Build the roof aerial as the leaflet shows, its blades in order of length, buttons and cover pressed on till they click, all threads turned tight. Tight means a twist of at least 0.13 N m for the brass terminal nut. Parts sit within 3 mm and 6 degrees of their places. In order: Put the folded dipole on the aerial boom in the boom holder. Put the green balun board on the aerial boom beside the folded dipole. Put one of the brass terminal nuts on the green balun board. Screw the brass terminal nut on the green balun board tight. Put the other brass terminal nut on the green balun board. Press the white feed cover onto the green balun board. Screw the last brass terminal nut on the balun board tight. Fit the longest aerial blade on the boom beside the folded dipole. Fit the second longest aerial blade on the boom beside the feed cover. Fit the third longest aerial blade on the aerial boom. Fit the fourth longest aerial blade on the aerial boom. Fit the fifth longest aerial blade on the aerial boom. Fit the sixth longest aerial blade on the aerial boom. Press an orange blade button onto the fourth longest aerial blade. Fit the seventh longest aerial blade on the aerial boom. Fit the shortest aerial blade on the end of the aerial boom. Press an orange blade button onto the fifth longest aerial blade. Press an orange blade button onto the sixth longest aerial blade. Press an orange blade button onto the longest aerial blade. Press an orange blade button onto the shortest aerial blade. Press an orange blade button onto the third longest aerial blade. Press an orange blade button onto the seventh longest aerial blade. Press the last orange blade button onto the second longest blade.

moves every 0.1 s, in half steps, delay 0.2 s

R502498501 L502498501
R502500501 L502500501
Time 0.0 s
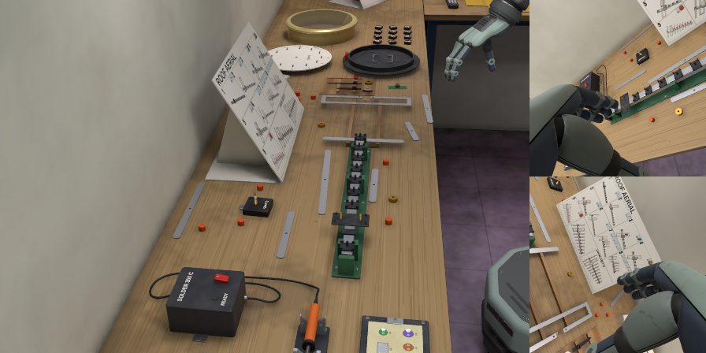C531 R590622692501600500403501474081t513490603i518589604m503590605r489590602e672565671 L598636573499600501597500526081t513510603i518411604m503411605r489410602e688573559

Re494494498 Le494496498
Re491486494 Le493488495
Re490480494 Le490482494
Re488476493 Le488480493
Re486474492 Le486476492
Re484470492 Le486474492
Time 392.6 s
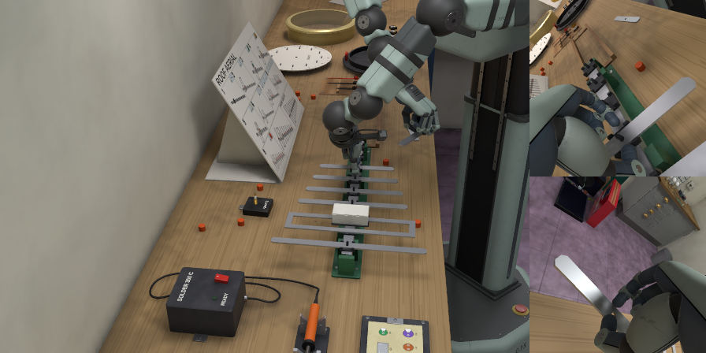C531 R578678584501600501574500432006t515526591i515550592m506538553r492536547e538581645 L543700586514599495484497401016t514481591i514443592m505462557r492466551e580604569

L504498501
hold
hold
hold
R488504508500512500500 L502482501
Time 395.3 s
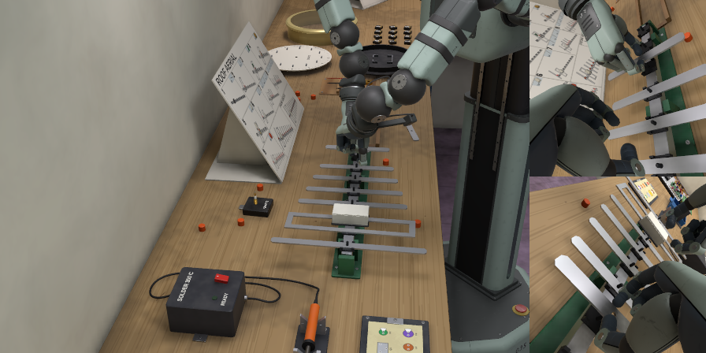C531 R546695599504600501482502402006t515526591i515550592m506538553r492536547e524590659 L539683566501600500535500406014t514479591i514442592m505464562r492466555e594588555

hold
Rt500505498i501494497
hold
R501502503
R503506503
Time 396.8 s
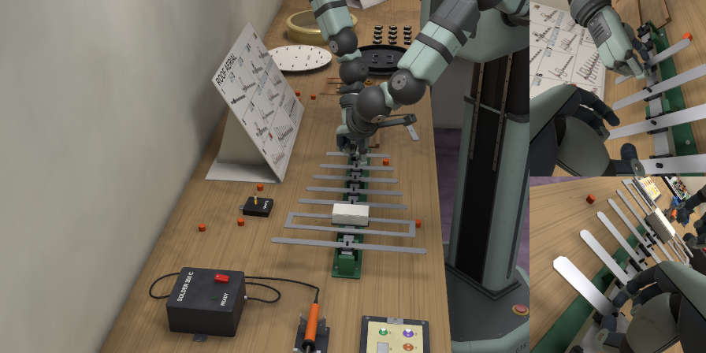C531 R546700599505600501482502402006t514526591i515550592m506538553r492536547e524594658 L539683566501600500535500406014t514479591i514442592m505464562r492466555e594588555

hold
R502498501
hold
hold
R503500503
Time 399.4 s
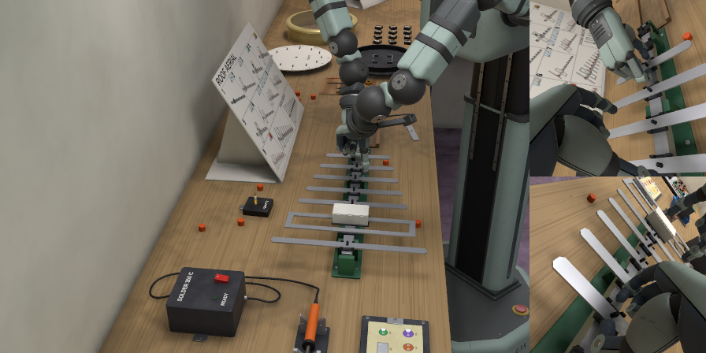C531 R546700599505600501482502402014t514521590i514558591m506537562r492534555e523594658 L539683566501600500535500406055t514506604i513414604m505464562r492466555e594588555

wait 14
R502480501t500498500i500502500 L503482503500502500500t500493501i500508502
R502460501 L504462506t500490501i500512502
R502440501 L505442509500504500500t500488501i500513501
R503426503 L506430511500506500500t500489500i500512500
R499408508499498502500 L507412516500508500500t499489500i499511500
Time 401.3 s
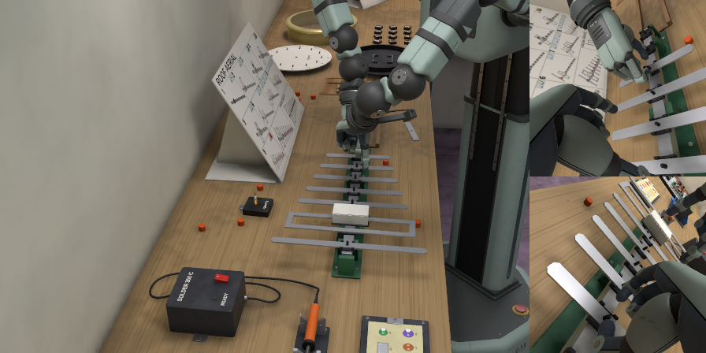C531 R546697599506600501482502402015t514520590i514558591m506537562r492534555e524590659 L539680566501600500535500406055t513507604i513415605m505464562r492466555e595585556

R494398521 L509400521500508500500t499489500i499511500
R484410552501496503500 L520398538500508500500t500488500i500511500
R471430585500494504500e500458620 L533406558500508500500t500490500i500505500
R463460610500494504500 L544432584500510500500t500493500i500505500
R459486621501494503500 L552460602500510500500t500499499i500506499m500500499
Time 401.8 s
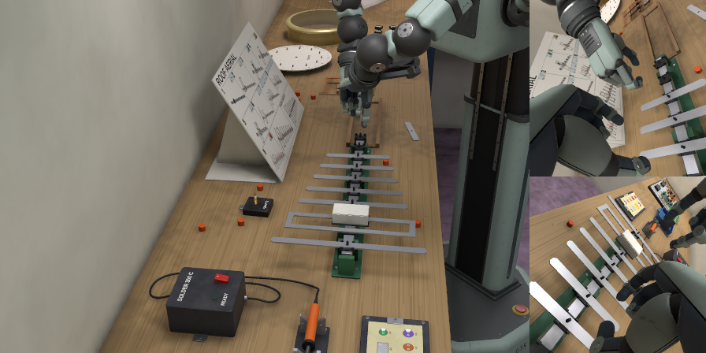C531 R544673604504600501484501401016t514519590i514559591m506537562r492534555e530571673 L541655571500600500528500404025t512488605i512436606m505464562r492466555e602570560

R456496622501492503500 L557488606500510500500t500501500i500502500m500499500
R459498619500492504500 L557512602500510500500t500501500i500501500m500500501
R461500616500494504500 L553542590500510500500t501495499i501504499m500500499r500500499
R465500611501494503500 L545566571501508498500t500498500i500499500m500500501r500501500
R473500586501494503500 L528566543501506498500i500499500
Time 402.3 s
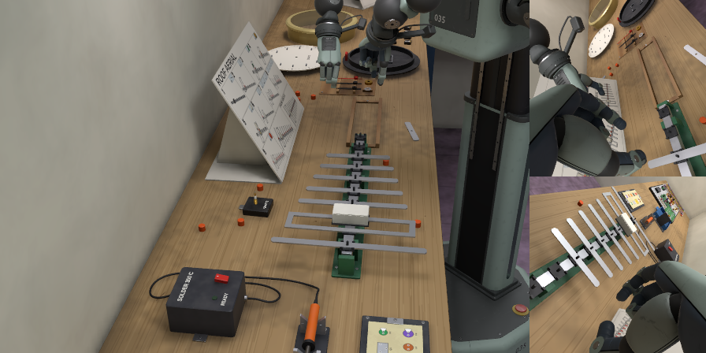C531 R533667635500600500490500400016t514519590i514559591m506537562r492534555e531573714 L555647597500600500519500402018t512483604i513441605m505463562r492466555e610555575

R481500559502496501500e542464519 L514556518502504501500m500500501r500500501
R484500547502498501500e539386438 L509550506501504503500
R482496545503498503500e533396427 L510548502500504500500
R482496551501498503500e525440452 L509552504500504500500
R472498581499496504500e524460466 L508576512500506500500
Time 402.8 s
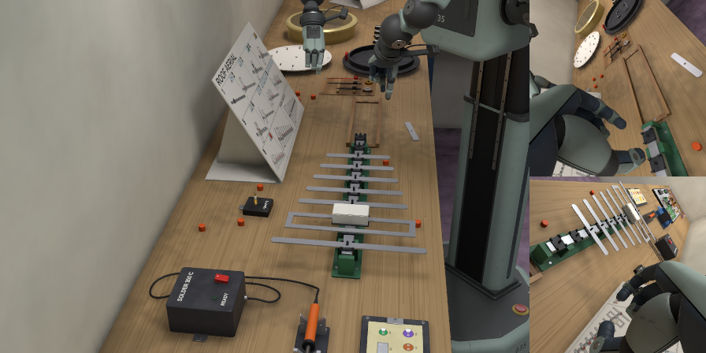C531 R526668657499600500495500400016t514519590i514559591m506537562r492534555e543570729 L561663608500600500514500401016t513481604i513441605m505463563r492466556e601559580

R463500610499496504500e518470475 L507600516500508500500
R459500619499494504500e502482473 L508602514499506502500
R459500619500494504500e482496469 L507594509
R463500616500494504500e468510472 L507576505500502500500
R463498616500494504500e457526483 L507560505e478556480
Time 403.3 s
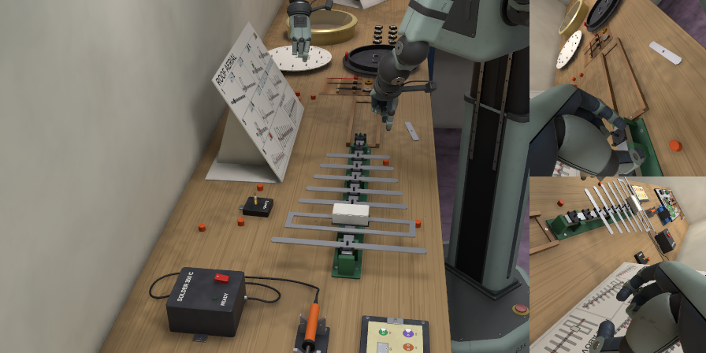C531 R517667681495600499499499400016t514519590i514559591m506537562r492534555e549559720 L563685611501600500508500400016t513481604i513441605m505463563r492466556e587575579

R461498620501494503500e452540501 L506544507e491544475
R460498618500494504500e462550526 L505528504e495530481
R459500619499494504500e472560549 L503514503
R461508616499494504500e486570570
R460538592500494504500e491580572
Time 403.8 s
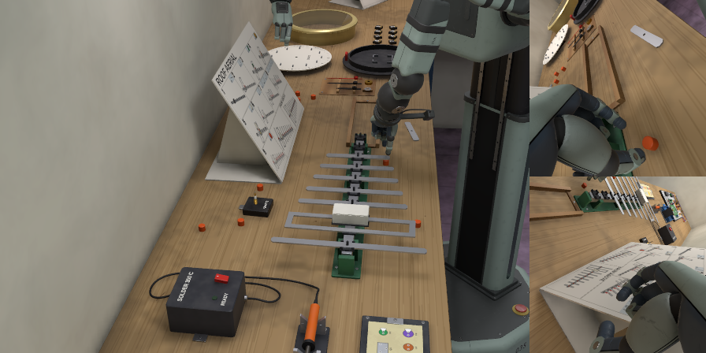C531 R507667709492600499505500400016t514519590i514559591m506537562r492534555e539566718 L564700612501600500507500400016t513481604i513441605m505463563r492466556e582589575

R459568559500494504500
R468590509500494504500 L503498497
R480602464502494505500
R489596446502494505500
R495586448500496504500
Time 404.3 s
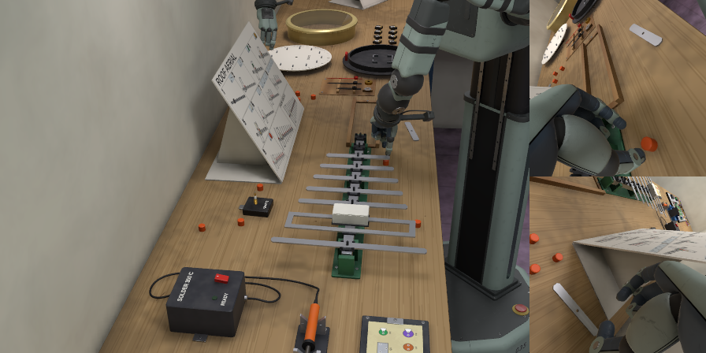C531 R495681733489599497512499401016t514519590i514559591m506537562r492534555e535588734 L564701613501600500507500400016t513481604i513441605m505463563r492466556e582589575

R496568460
R497554469
R498538478
R498524482
R500510489
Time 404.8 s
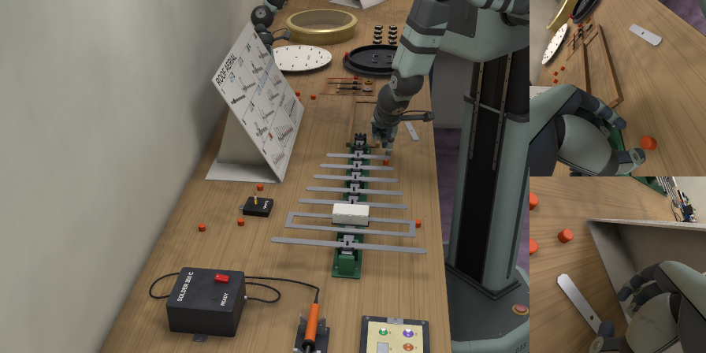C531 R492703721487599498515500401016t514519590i514559591m506537562r492534555e528601731 L564701612501600500507500400016t513481604i513441605m505463563r492466556e582589575

hold
hold
hold
hold
hold
R503498497 L501500496
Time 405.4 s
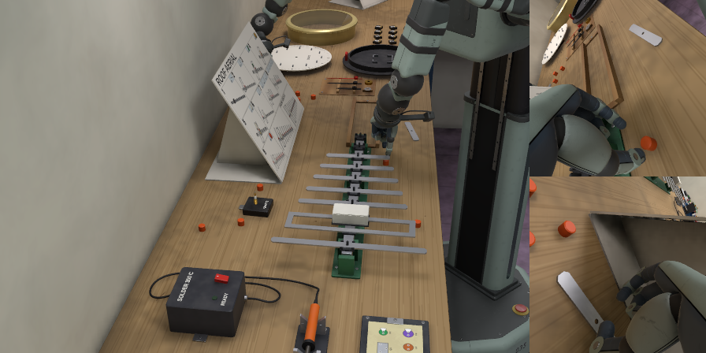C531 R492706719487599498515500401016t514519590i514559591m506537562r492534555e527603731 L564701612501600500507500400016t513481604i513441605m505463563r492466556e582589575

hold
hold
hold
L504508501
L504516501499498502500
L504520500
